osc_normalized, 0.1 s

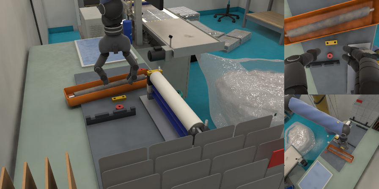R 702 -727 976, -1 1 -100, -94 33 1, 67, tips 0 -45 177, 15 43 178, -15 45 179. Base. Camera 1008 56 1442, -39 -75 -54, -88 47 -2

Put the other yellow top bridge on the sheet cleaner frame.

[0.005, -0.002, -0.083, 0.000, 0.000, 0.000, 0.12, 0.000, 0.000, 0.000, 0.000, 0.000, 0.000, 0.000, 0.000, 0.000, 0.000, 0.000, 0.000]
